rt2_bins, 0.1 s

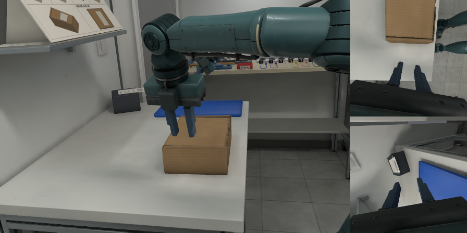R 660 -492 127, 82 18 -54, -53 -12 -84, 40. L 551 201 146, -6 -26 -96, -98 20 1, 28. Base. Camera 430 838 387, 20 -93 -31, -98 -18 -8

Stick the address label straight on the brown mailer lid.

0 128 128 128 128 128 128 162 128 128 128 128 128 128 190 131 118 132
